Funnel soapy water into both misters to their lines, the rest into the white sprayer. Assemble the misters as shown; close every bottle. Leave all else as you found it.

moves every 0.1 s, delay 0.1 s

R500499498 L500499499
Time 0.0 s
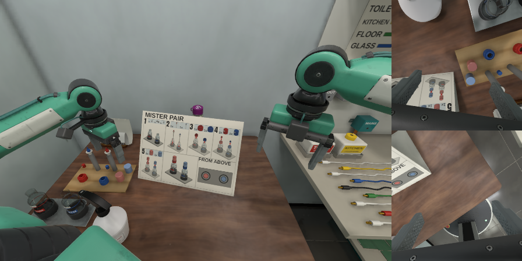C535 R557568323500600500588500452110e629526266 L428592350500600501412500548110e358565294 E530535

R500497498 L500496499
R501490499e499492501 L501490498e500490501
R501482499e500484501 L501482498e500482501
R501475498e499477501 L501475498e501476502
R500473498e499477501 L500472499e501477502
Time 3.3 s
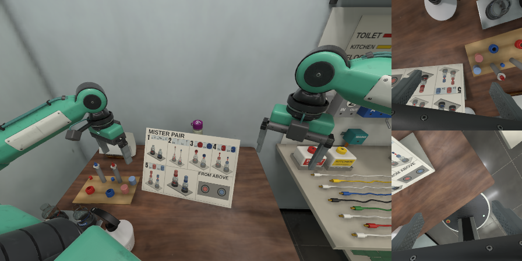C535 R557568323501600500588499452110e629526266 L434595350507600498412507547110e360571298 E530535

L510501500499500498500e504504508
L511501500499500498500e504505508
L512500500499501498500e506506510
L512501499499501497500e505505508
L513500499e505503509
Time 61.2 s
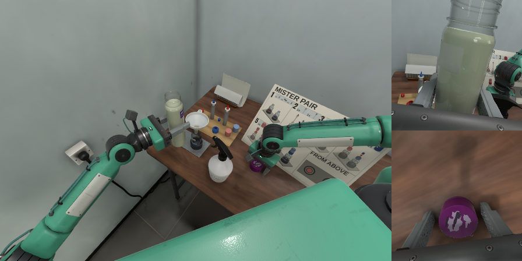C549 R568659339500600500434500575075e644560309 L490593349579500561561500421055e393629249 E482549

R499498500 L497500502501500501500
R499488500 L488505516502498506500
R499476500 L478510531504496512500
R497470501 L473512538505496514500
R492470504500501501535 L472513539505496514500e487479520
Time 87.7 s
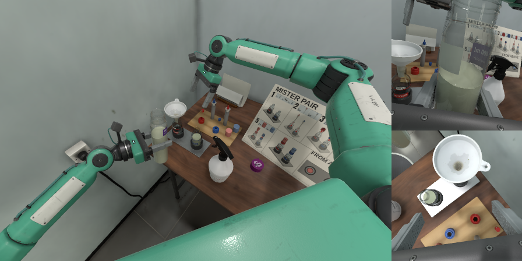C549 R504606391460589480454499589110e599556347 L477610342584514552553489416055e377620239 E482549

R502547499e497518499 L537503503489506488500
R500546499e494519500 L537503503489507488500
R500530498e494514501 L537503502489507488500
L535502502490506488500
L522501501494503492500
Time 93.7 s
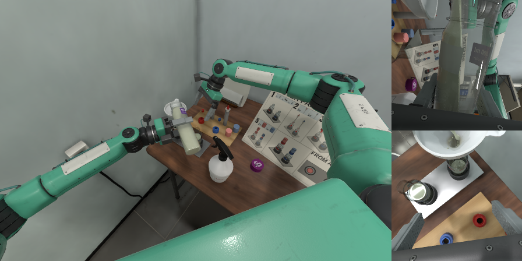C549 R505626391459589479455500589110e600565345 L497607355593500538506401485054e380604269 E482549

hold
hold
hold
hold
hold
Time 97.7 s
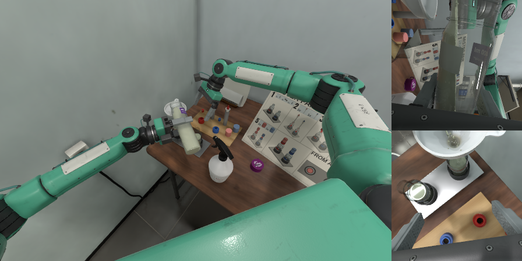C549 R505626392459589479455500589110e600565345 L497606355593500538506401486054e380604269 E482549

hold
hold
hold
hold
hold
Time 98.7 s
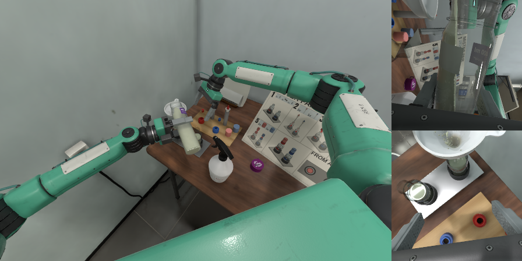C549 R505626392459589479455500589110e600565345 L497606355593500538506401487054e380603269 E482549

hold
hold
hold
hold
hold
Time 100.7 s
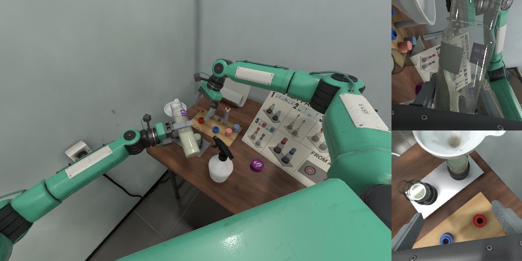C549 R505626392459589479455500589110e600565345 L497610355593500538512405471054e382608267 E482549

hold
hold
hold
hold
hold
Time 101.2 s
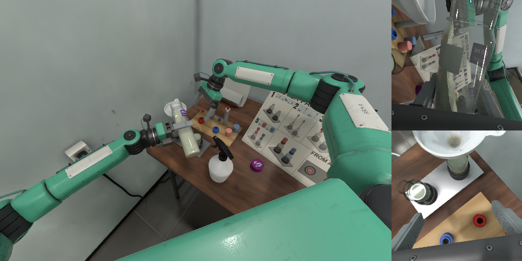C549 R505626392459589479455500589110e600565345 L497610355593500538512405471054e382608267 E482549

hold
hold
hold
hold
hold
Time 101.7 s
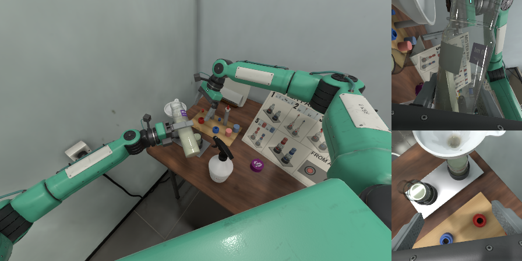C549 R505626392459589479455500589110e600565345 L497610355593500538512405471054e382608267 E482549

hold
hold
hold
hold
hold
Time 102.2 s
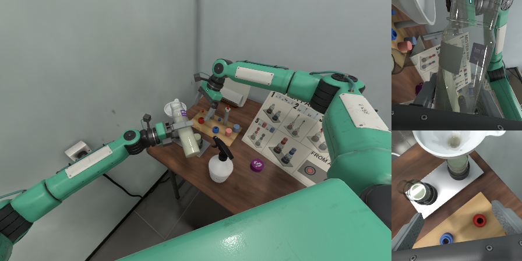C549 R505626392459589479455500589110e600565345 L497610355593500538512405471054e382608267 E482549

hold
hold
hold
hold
hold
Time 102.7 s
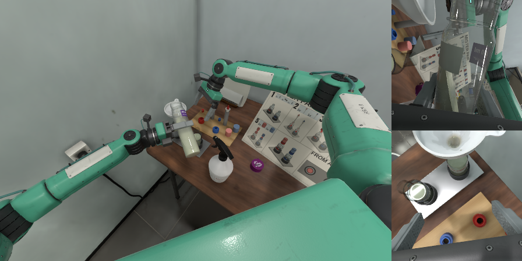C549 R505626392459589479455500589110e600565345 L497610355593500538512405471054e382608267 E482549

hold
hold
hold
hold
hold
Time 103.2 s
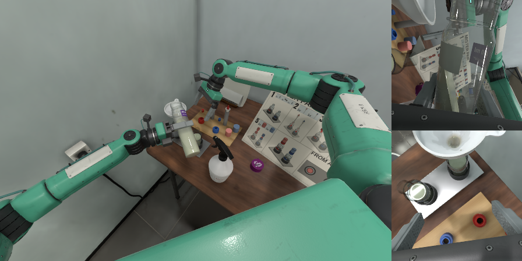C549 R505626392459589479455500589110e600565345 L497610355593500538512405471054e382608267 E482549

L500501498506500502500
L500504497512500504500
L501505495515500505500
L501503494515500505500
L502501494515500505500
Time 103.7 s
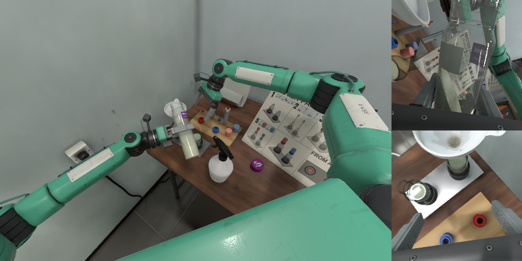C549 R505626392459589479455500589110e600565345 L497612354593500538518412456054e383611265 E482549

L502500494515500505500
L502500493514500505500e502504497
L502502492514500505500
L502502492514500505500
L502501492515500505500
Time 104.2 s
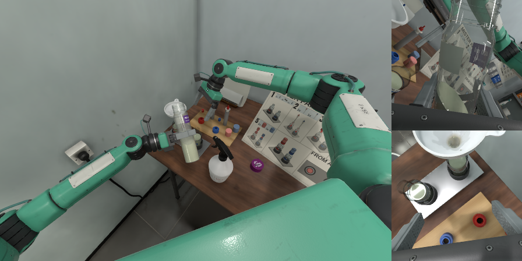C549 R505626392459589479455500589110e600565345 L498614351593500538526429435054e384614262 E482549

L502499493515500505500
L502499492514500506500
L503495492514500506500
L502490492514501505500
L502480492509501503500
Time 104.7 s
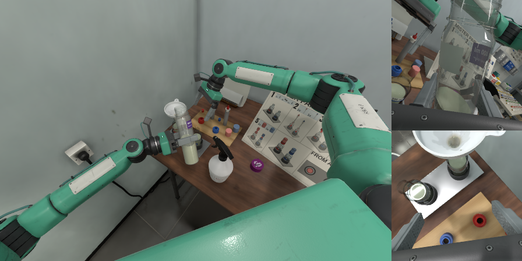C549 R505626392459589479455500589110e600565345 L500613348593500538533452419054e385617260 E482549

L503472491
L510475481504501501500
L516486470507502502500
L521494461509503502500
L522497459509503503500
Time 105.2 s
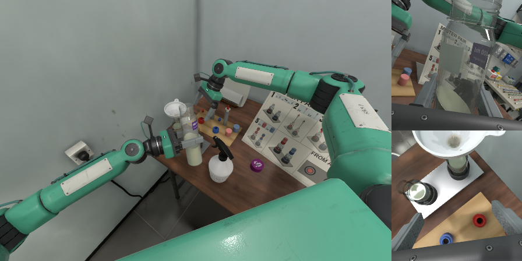C549 R505626392459589479455500589110e600565345 L505604338593500536533464413054e381611262 E482549

L523499458509503503500e495487509
L523499458510503503500e495478517
L524499458510503503500e497467528
L524499457510503503500e501455538
R500499499 L523499458509504503500e508455540
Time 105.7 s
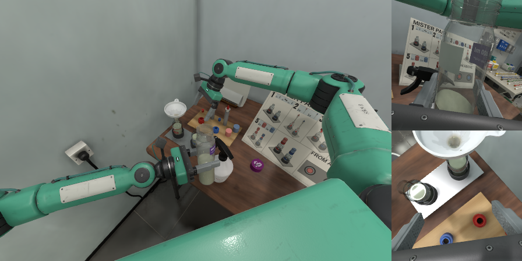C549 R505626392459589479455500589110e600565345 L518603317595499531531481407054e378600270 E482549

L523498458509504503500e516463537
L523500460509503504500e522474532
L524502463509503504500e527484528
L528509475507502502500e531500522
L531516489e534513516
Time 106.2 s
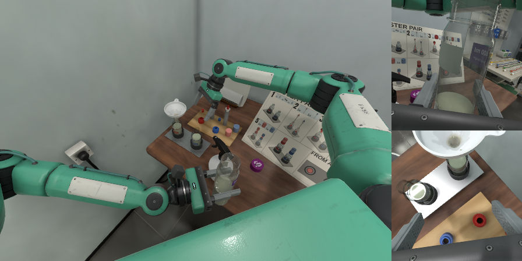C549 R505625392459589479455500589110e600565345 L531604298597500526526498403054e386582289 E482549

L534522500501501500500
L534525505
L534526507
L534527507e534524502
L533526507
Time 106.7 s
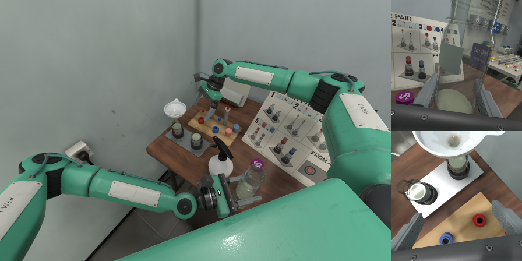C549 R505626392459589479455500589110e600565345 L549617300597500525525500403054e404594294 E482549

L529525506
L519523504
L509520502
L502515500e504511493
L500511499e502506496
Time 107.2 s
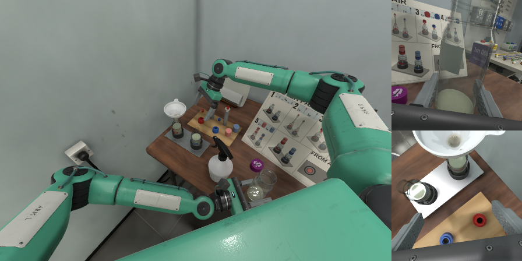C549 R504626392459589479455500589110e599565345 L560630303597500525525500403054e417606291 E482549

L500507499e501505497
L500505499500500500540
L499502499
hold
hold
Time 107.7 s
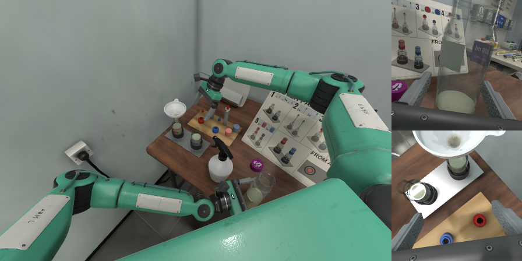C549 R504626392459589479455500589110e599565345 L560633303597500525525500403091e417609290 E482549

R500496498500500500497 L496499498
R500480495500501500500 L481499495
R502463489500504499497 L463499490e465495490
R505462476499515495500 L453499487e457492487
R510471463497525491497 L452498487500500500515e455491485
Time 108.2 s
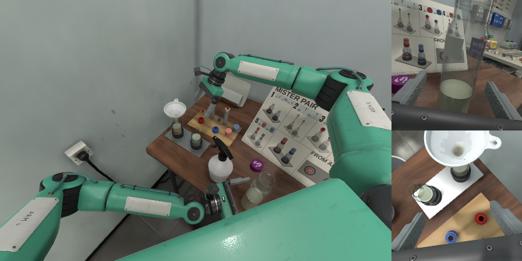C549 R505616389459589481460501591104e602562344 L550633300597500525525500403094e410608287 E482549

R513478456496530489500 L453499487e456489484
R514479454496531489497 L452499488e457484484
R514480452496531489500 L453499493500499500500e460479487
R514481451496531488497 L456499500500499501500
R514481451496531488500 L462500515499498504500
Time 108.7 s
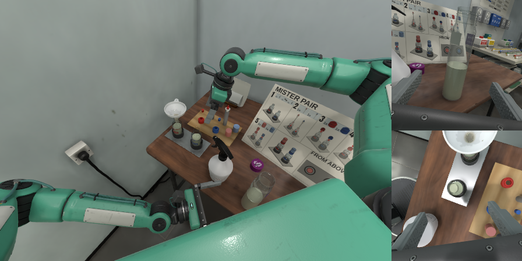C549 R513605366471596496514509599095e616551338 L526633295597501526526500403109e387601279 E482549

R515480451496532488497e507482495 L467502530498497507500
R515480451496532489500 L471502540498496508500
R515480451496531489497 L472502543498496508500e489466509
R514482451496531488500 L472502544498496509500e492466510
R513488455496529489497 L474502541498496508500e495468510
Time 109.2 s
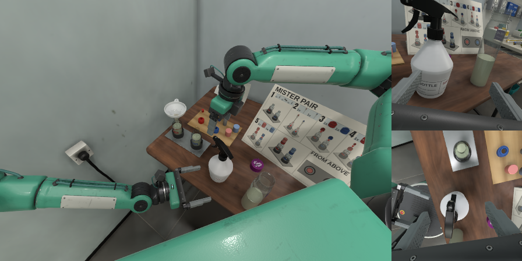C549 R522596341490599502567505574089e620543335 L509634313594513531531500405109e376586279 E482549

R509507467497520492500 L483501525498497505500
R505524481498510496497 L494500509
R502521491
R501508497500501499497
R500500498500500500500
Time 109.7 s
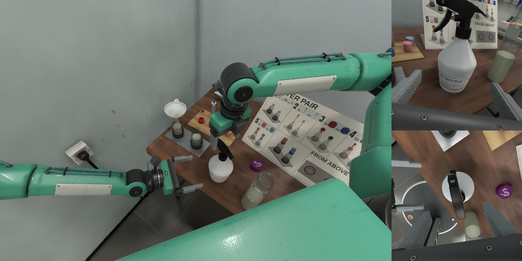C549 R525601330500600500583500555080e618543336 L503635322592520533534500406109e375577281 E482549

R499499498500500500497
hold
R500499499500500500497
hold
R500499499500500500497 L501500498
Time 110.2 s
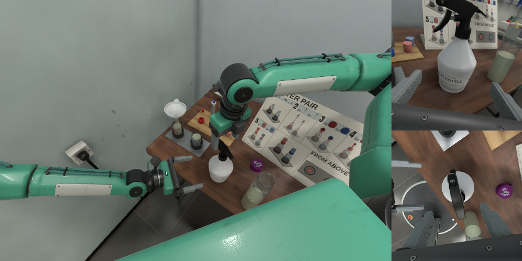C549 R526601330500600500583500555074e618543336 L503635322592520533534500406109e375578281 E482549

hold
R499499499500500500497
hold
R500499499500500500497
hold
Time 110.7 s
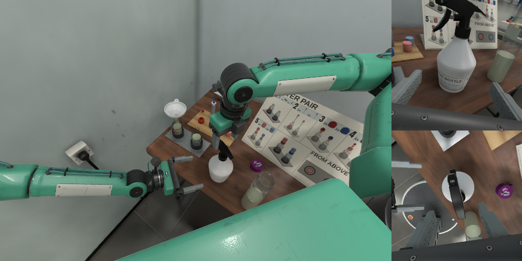C549 R525601330500600500583500555065e618543336 L503635321592520533534500406109e375578281 E482549

R500499499500500500497 L500499499
hold
R499499498500500500497
hold
R500499499500500500497
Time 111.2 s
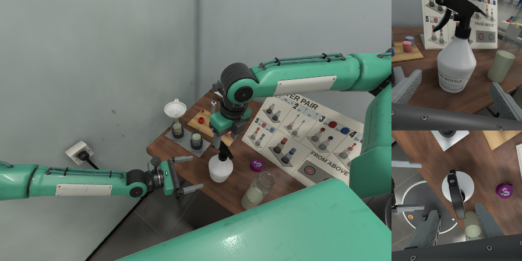C549 R525601330500600500583500555059e618543336 L503635322592520533534500406109e375578281 E482549

R500499499 L501499499
R500500499500500500497 L510501502
L521503505
R500499499500500500497 L528505507e522517512
L530505508e524515514
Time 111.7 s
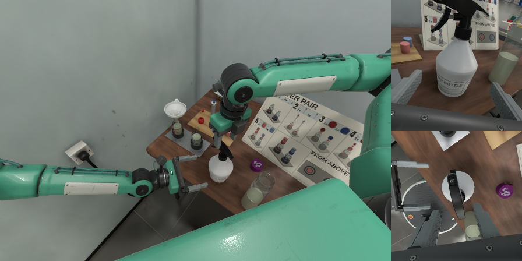C549 R526601330500600500583501555050e618543336 L509636323592520533534500406109e378581283 E482549

L530505509e525513514
L529505508
L528505508
L527505508501500500500
L524504507e523506511
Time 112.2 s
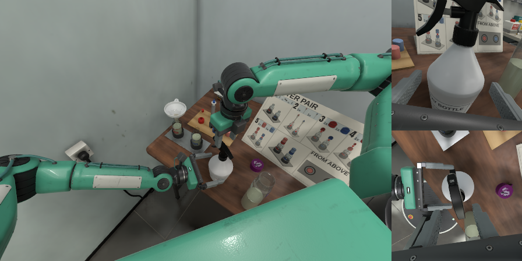C549 R526601330499600500583501555050e618543336 L524640329592520533534500406109e391588289 E482549

L519503505
L513501503
L506500501
hold
hold
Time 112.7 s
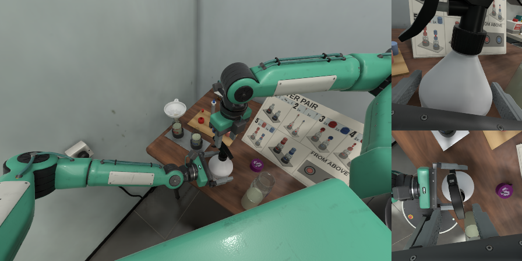C549 R525601330499600500583501555050e618543336 L531641332592520534534500406109e399591293 E482549

L500499499500500500496
hold
L500499498500500500496
hold
L499499498500500500496
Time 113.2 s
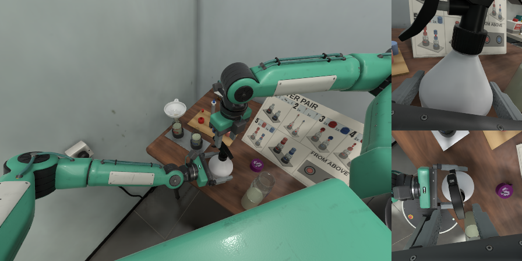C549 R525601330499600500583501555050e618543336 L531641332592520533534500406102e399591293 E482549

hold
L500498499500500500496
hold
L500498499500500500496
L500499498
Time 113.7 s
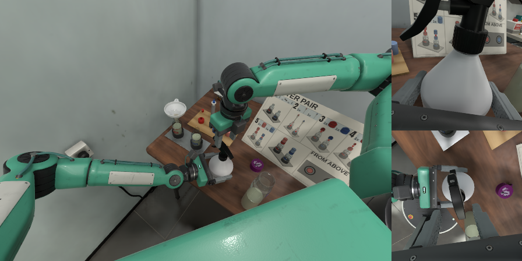C549 R525601330499600500583501555050e618543336 L531641332592520533534500406094e399591293 E482549

L500499498500500500496
hold
L500498498501500500496
hold
L500498499500500500506
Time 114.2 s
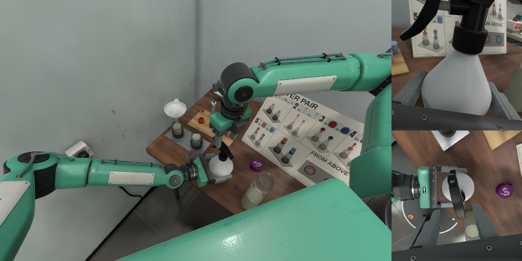C549 R525601330499600500583501555050e618543336 L531641332592520533534500406092e399591293 E482549

hold
hold
L499499498500500500506
hold
R500504498501499499500
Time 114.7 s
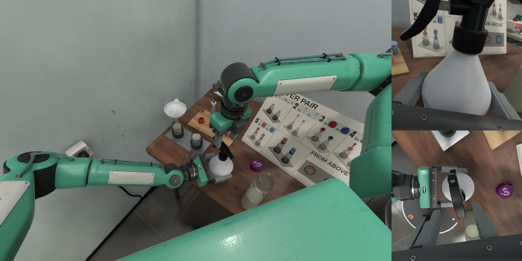C549 R525601330499600500583501555050e618543336 L531641332592520533534500406091e399591293 E482549

R501514498
R502523497500499500500
R502527497e500510500
R501526498500499500500
R500521498
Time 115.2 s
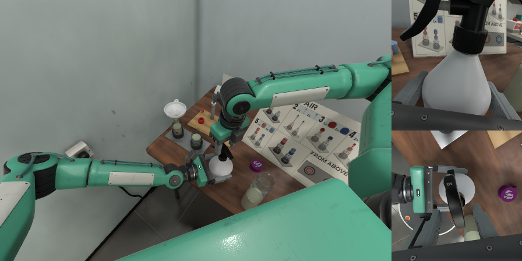C549 R526612329500600500583500556050e618548336 L531642332592520533534500406091e399592293 E482549

R500516499
R500508499
R499502499500500500460
R499499498500500500460
R499499499500500500460
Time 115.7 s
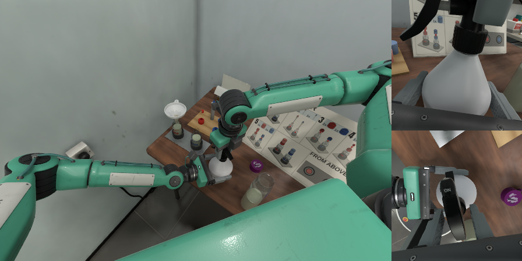C549 R526618329500600500582500557031e618551337 L531643332592520533534500406091e399592293 E482549

R500499499501500500490
R500499499500492500490
R500499499500472500490
R499499498500453500490
R499499498500446500500e499496501 Le500500501
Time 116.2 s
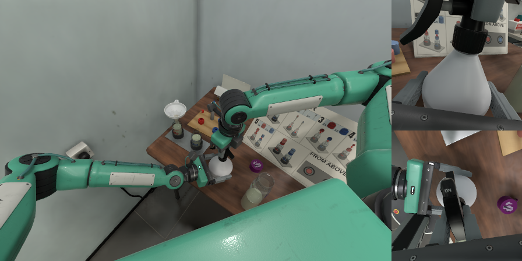C549 R526618329500600500566500575020e618551337 L531643332592520534535500406091e399592293 E482549

R499499498500444500500
R500499499500445500500
R500499499500444501500
R500499499500445500500e500496500
R499499499500445500500
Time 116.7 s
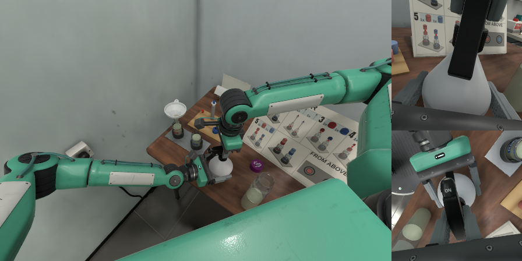C549 R526617329500600500472500596020e618549337 L531642332592520533534500406091e399591293 E482549

R499499499500445500500
R499499499500445500500e499497501
R500499499500445500500
R500499499500446500500
R499499499500445500500e500496501
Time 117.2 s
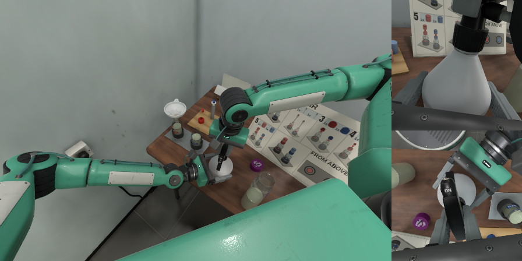C549 R526616329500600500404500529020e617547337 L531641332592520533534499406091e399591293 E482549

R499499499500445500500
R499499499500445500500
R500499499500445500500
R500499499500445500500e498496501
R500499499500445500500
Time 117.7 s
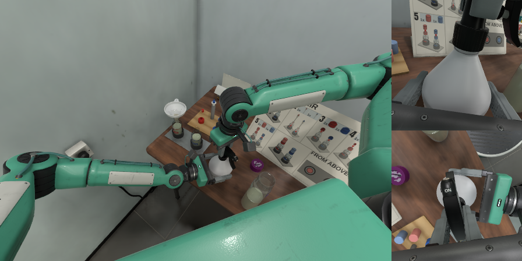C549 R526616329500600500424499435020e617546337 L531641332592520533534499406091e399591293 E482549

R499499499500445500500
R499499499500453500530
R500499499501473500500
hold
R499499498500499500500
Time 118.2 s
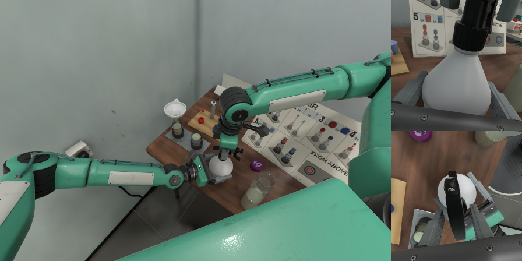C549 R526616329500600500486500401050e617545337 L531641332592520533534500406091e399591293 E482549

R499490499
R499467499e502484497
R499457499500509500500e502478496
R499471498500529499500e499486499
R499490499500546499500e498495501
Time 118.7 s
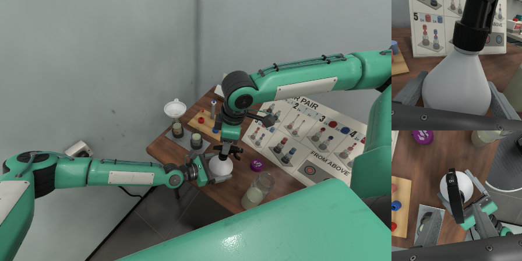C549 R526604329500600500477500403050e618540336 L531641332592520533534500406091e399590293 E482549

R499499500500553500500e500498500
R500500499500554500500
R500499498500554499500
R499499498500554499500
R499500499500555500500e499498500
